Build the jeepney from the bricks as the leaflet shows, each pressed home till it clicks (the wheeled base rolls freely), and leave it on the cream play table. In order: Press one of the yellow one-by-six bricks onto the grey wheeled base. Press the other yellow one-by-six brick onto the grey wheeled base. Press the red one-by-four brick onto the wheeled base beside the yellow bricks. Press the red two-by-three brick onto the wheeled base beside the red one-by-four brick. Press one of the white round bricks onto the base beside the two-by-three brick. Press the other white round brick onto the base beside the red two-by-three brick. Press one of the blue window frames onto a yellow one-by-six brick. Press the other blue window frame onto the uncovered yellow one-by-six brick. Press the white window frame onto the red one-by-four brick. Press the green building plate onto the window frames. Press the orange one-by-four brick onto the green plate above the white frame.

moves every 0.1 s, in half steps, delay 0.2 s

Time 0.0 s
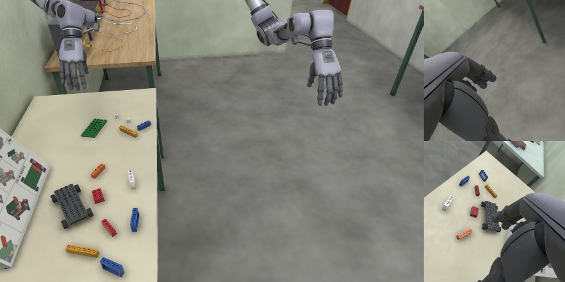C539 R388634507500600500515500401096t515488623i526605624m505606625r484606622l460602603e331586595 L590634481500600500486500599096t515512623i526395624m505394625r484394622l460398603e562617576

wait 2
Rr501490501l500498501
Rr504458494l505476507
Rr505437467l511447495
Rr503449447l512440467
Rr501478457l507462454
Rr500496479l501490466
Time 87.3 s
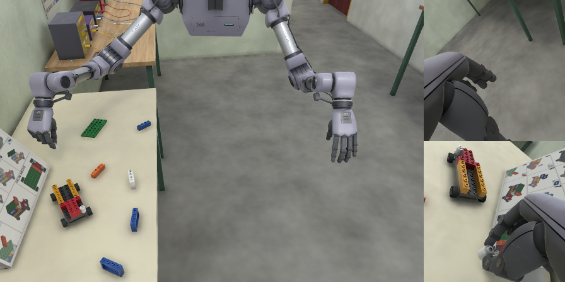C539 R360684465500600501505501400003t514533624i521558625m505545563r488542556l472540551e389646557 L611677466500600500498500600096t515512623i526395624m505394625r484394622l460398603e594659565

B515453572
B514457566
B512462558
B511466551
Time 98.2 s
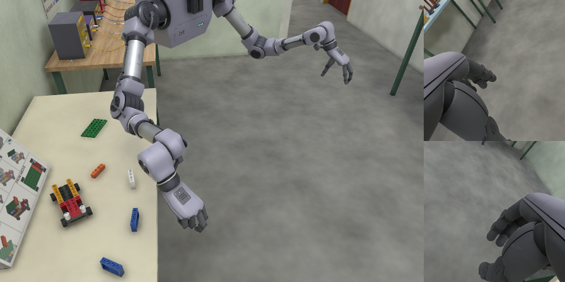C539 R489688392502600501580499440032t515524624i523570626m505570625r489540567l473537560e431646477 L647677590500600500420500560096t515512623i526395624m505394625r484394622l460398603e562659638

R492500496500506500500
R481502492500512500500
R466502486497522500500
R453502478497532500500
R446504476498536501500
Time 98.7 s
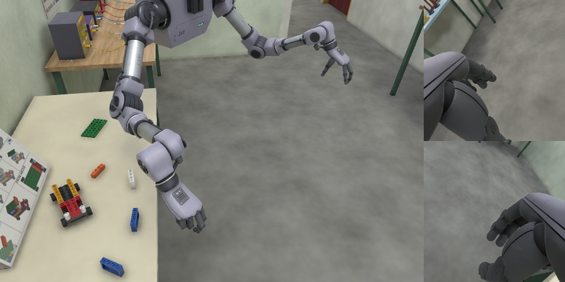C539 R487688391502600500576499435032t515524624i523570626m505570625r489540567l473537560e428646477 L647676590500600500420500560096t515512623i526395624m505394625r484394622l460398603e562659638

R447504473498538501500
R444504473497540500500
R444504473497540500500
R445504474497538500500
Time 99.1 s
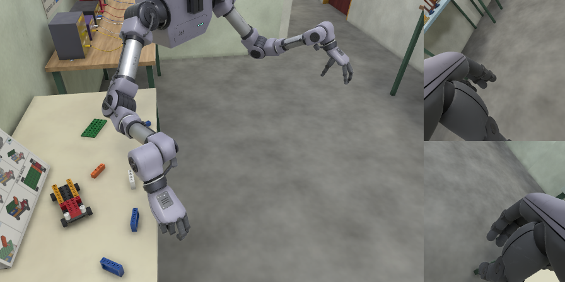C539 R475689385501600498556498417032t515524624i523570626m505570625r489540567l473537560e422646478 L647676590500600500420500560096t515512623i526395624m505394625r484394622l460398603e562659638

R445504474497538500500
R445504474498538501500
R445504474498538501500
R447504473497538500500
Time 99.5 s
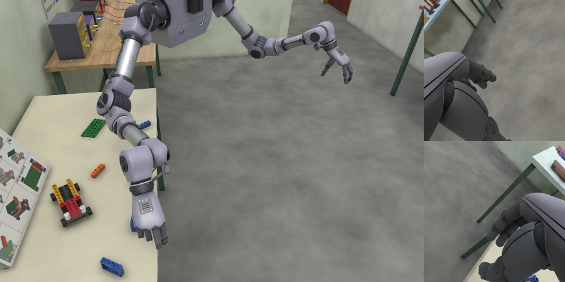C539 R463690380501600496530496405032t515524624i523570626m505570625r489540567l473537560e419645478 L647677590500600500420500560096t515512623i526395624m505394625r484394622l460398603e562659638

R445504474497538500500
R446504476498538501500
R445504474497538502500
R447504473497538502500
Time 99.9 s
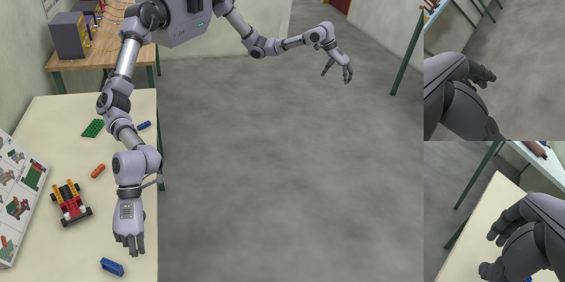C539 R451691374500600495502495400032t515524624i523570626m505570625r489540567l473537560e421644477 L647677590500600500420500560096t515512623i526395624m505394625r484394622l460398603e562659638

R447504473497538500500
R451506475497536500500
R455510477498532501500
R469512486498522501500
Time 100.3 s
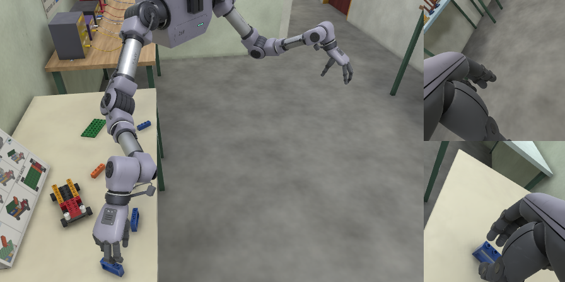C539 R439692368499600494474494404032t515524624i523570626m505570625r489540567l473537560e426643475 L647677590500600500420500560096t515512623i526395624m505394625r484394622l460398603e562659638

R485512494498512501500
hold
R499502498
hold
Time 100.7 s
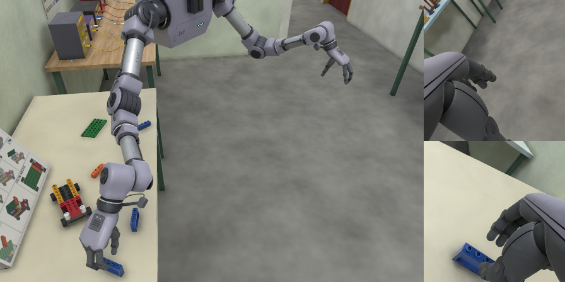C539 R433694366497600493460493408032t515524624i523570626m505570625r489540567l473537560e431641473 L647677590500600500420500560096t515512623i526395624m505394625r484394622l460398603e562659638

hold
R500512500
R503524500500502500500
R504538499
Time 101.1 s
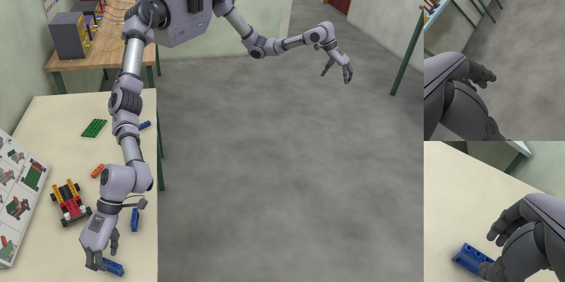C539 R433694366497600493460492408032t515524624i523570626m505570625r489540567l473537560e432641473 L647677590500600500420500560096t515512623i526395624m505394625r484394622l460398603e562659638

R506544501t500501500i500498500m500498500
R503534500t500505500i499494500m500495500
R500522500
R500512500t500504500i499494500m500495500
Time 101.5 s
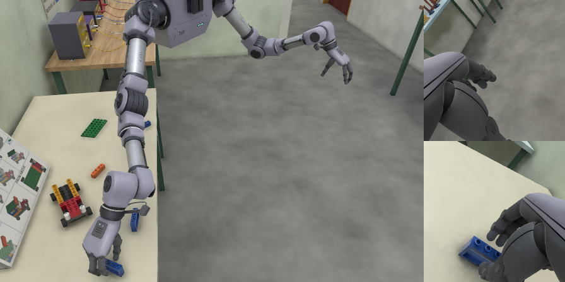C539 R434702366497600493460493409030t515524624i522569626m505569625r489540567l473537560e439640472 L647676590500600500420500560096t515512623i526395624m505394625r484394622l460398603e562659638

R500504500t500504500i499494500m500495500
Rt500504500i499494500m500495500
Rt500504500i499494500m500495500
Rt500504500i499494500m500495500
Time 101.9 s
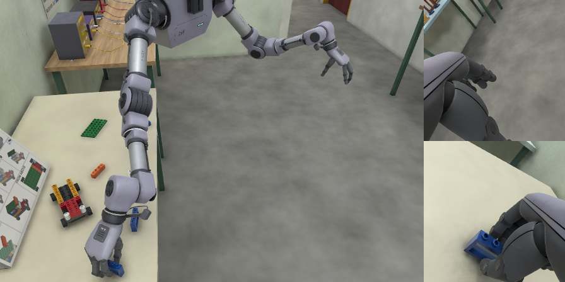C539 R434704366497600493460492409017t515530624i522561626m505563625r489540567l473537560e441639471 L647677590500600500420500560096t515512623i526395624m505394625r484394622l460398603e562659638

Rt500504500i499493499m500495500
Rt500504500m500495500
Rt500504500m500495500
Rt500504500m500495500
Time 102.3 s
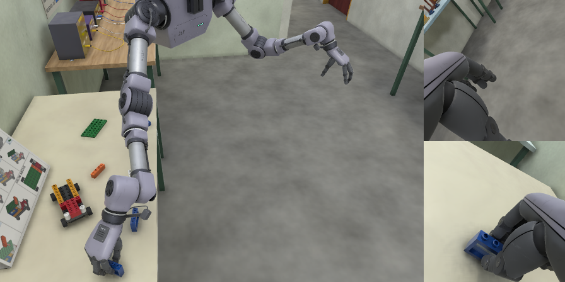C539 R434704366497600493460492409005t515535624i521553625m505557625r489540567l473537560e441639471 L647677590500600500420500560096t515512623i526395624m505394625r484394622l460398603e562659638

Rt500503499m500498499
R500490500t502514495i499493497m500494496r500500498l500500498
R501480502t503525489i499487494m500490493r500500497l500500497
R505466514t504528487i499484493m500488493r500500497
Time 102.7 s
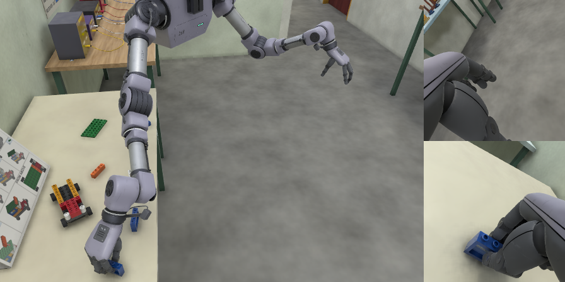C539 R434704366497600493460492409000t515537624i521552625m505552625r489540566l473537560e440640472 L647677590500600500420500560096t515512623i526395624m505394625r484394622l460398603e562659638

R514454532r500500497l500500497
R528450557502502499500r500500497
R537452575r500500497l500500498
R544458584503502500500r500500497l500500498
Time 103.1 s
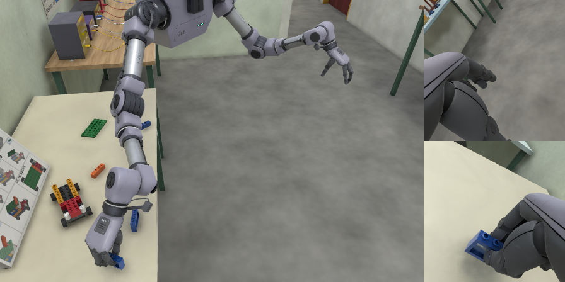C539 R436696370497600493459492409000t515539623i521551625m505551624r489540563l473537556e425646477 L647677590500600500420500560096t515512623i526395624m505394625r484394622l460398603e562659638

R545466589504502499500
R544472587503502498500r500501497l500501498
R543476586503502498500
R533484566
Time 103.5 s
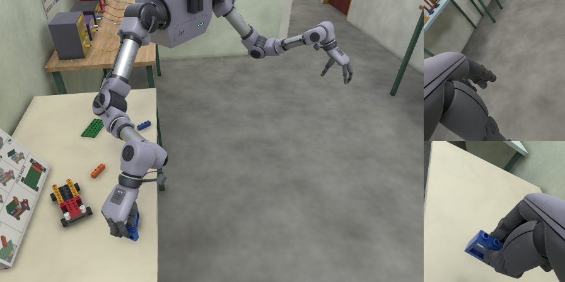C539 R446687388497600493458493410000t515539623i521551625m505551624r489540559l473537554e411647484 L647676590500600500420500560096t515512623i526395624m505394625r484394622l460398603e562659638

R524488545i499484492r500501499l500501498
R513494520503502500500
R505498506
Rr500501499l500501499
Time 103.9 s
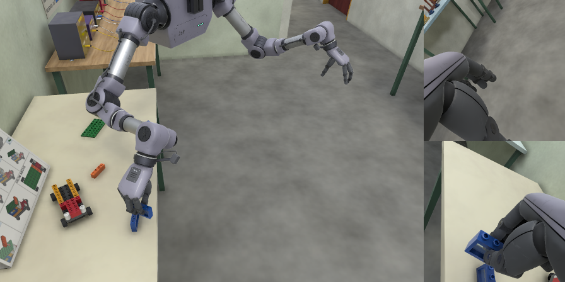C539 R452684401497600494457494410000t515539623i521551625m505551624r488541557l473539552e408649486 L647676590500600500420500560096t515512623i526395624m505394625r484394622l460398603e562659638

hold
hold
B501502494
B503505482
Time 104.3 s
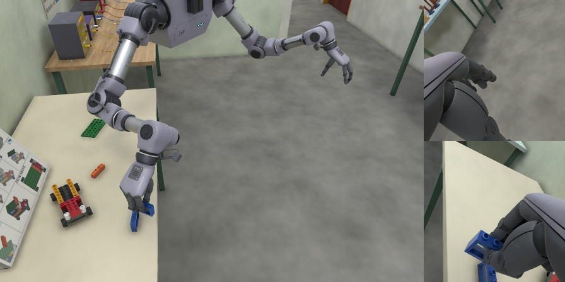C539 R453684401497600495456494410000t515539623i521551625m505551624r488543556l472540550e409649486 L647677590500600500420500560096t515512623i526395624m505394625r484394622l460398603e562659638

B506509467
Rt504527487m500490495 B508513454
B510516442
B512518433
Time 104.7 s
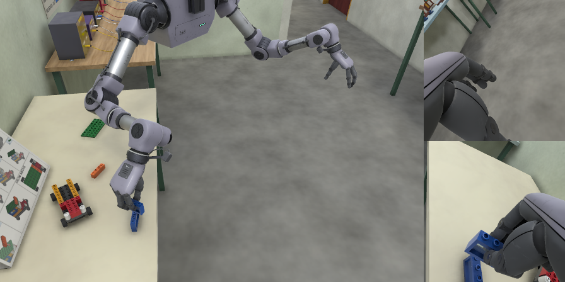C539 R440684404497600495449494414000t515539623i521551625m505551624r488543556l472540550e403649493 L650677576500600500426500567096t515512623i526395624m505394625r484394622l460398603e569659631

B514519428
B514520427
B513520428
B512519432
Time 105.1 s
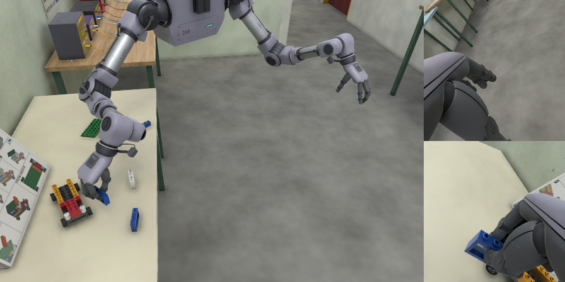C539 R410684416496600496432495427000t515540623i521551625m505551624r488543556l472540550e393649511 L652677540500600500441500581096t515512623i526395624m505394625r484394622l460398603e584659611

B512517438
B510513450
B507510463
B504506477
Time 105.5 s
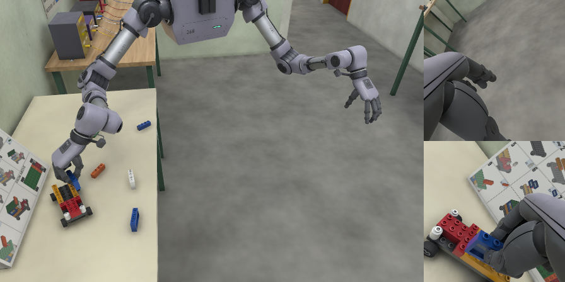C539 R387684432496600497420495441000t515540623i521551625m505551624r488543556l472540550e387649528 L647676509500600500457500590096t515512623i526395624m505394625r484394622l460398603e593659592

B501502491
hold
hold
hold
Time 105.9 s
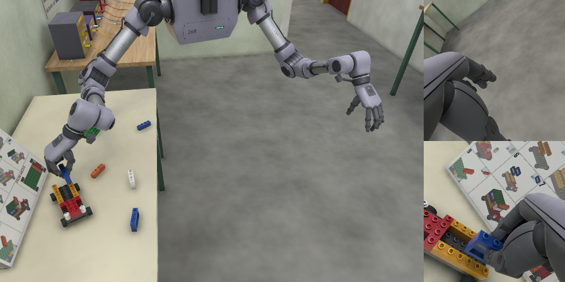C539 R381684436495600497417494444000t515540623i521551625m505551624r488543556l472540550e386649532 L645677503500600500461500592096t515512623i526395624m505394625r484394622l460398603e595659587

hold
R503510500498500501500
R506520501498502501500
R508526501497502500500
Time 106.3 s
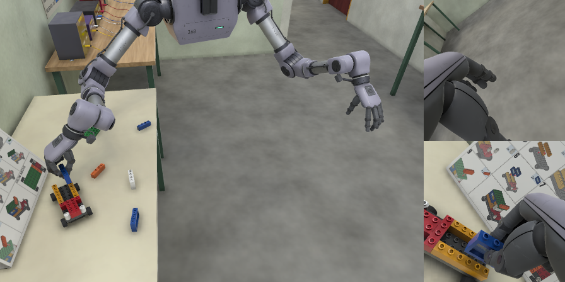C539 R382684436495600497417494444000t515540623i521551625m505551624r488543556l472540550e387650532 L645677503500600500461500592096t515512623i526395624m505394625r484394622l460398603e595659587

R508524501496502501500
R504516502
hold
hold
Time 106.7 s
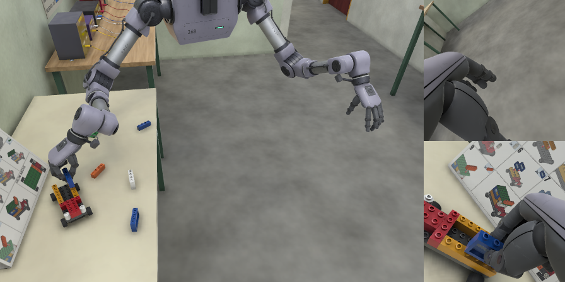C539 R383689436494600495417492445000t515540623i521551625m505551624r488543556l472540550e390653533 L645677503500600500461500592096t515512623i526395624m505394625r484394622l460398603e595659587

hold
R499500498
R498502497
R499504498
R500508500
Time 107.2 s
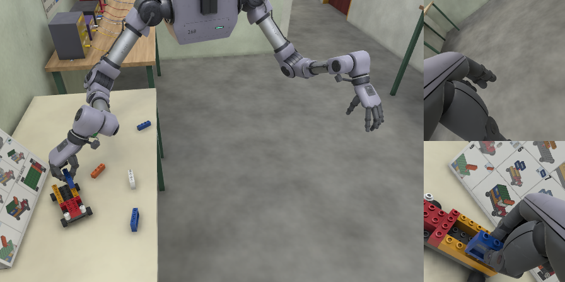C539 R383689436494600495417492445000t515540623i521551625m505551624r488543556l472540550e390653533 L645677503500600500461500592096t515512623i526395624m505394625r484394622l460398603e595659587

R498508501
R500506500t505526487i499483492m500490495
R500506500
hold
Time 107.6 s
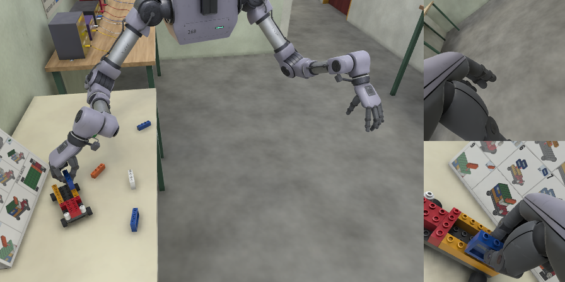C539 R383691436494600495417492445000t515540623i521551625m505551624r488543556l472540550e390654533 L645677503500600500461500592096t515512623i526395624m505394625r484394622l460398603e595659587

hold
R500506503
hold
hold
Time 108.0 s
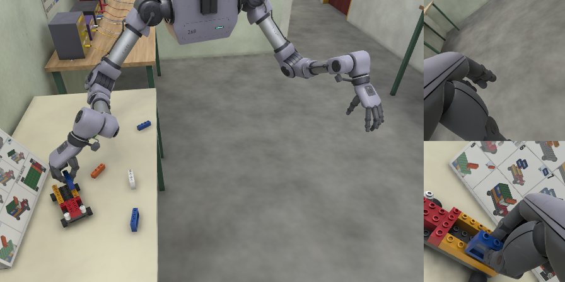C539 R383691436494600494417492445000t515539623i521550625m505551624r488543556l472540550e391654533 L645677503500600500461500592096t515512623i526395624m505394625r484394622l460398603e595659587

hold
R501502502
R500498500500500500500
R500496500
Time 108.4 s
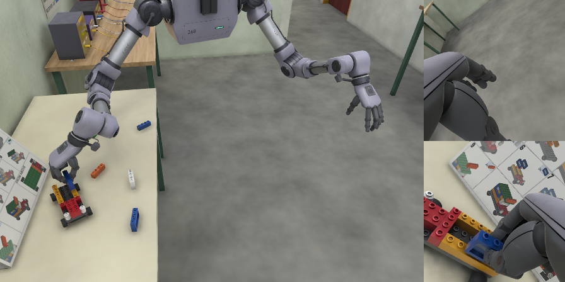C539 R383691436494600494417492445000t515539623i521550625m505551624r488543556l472540550e391654533 L645677503500600500461500592096t515512623i526395624m505394625r484394622l460398603e595659587

R500494500
hold
R501500502
R501504502
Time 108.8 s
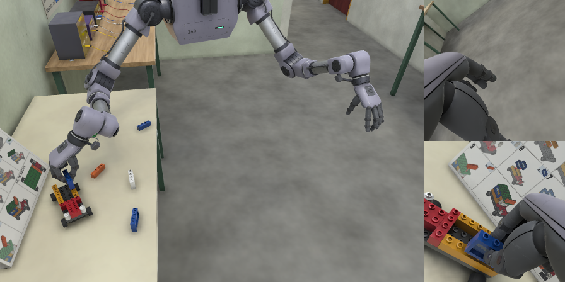C539 R383690436494600494417492445000t515539623i521551625m505551624r488543556l472540550e390654533 L645677503500600500461500592096t515512623i526395624m505394625r484394622l460398603e595659587

R501506502
R500506500
R498506501
Rm500492496
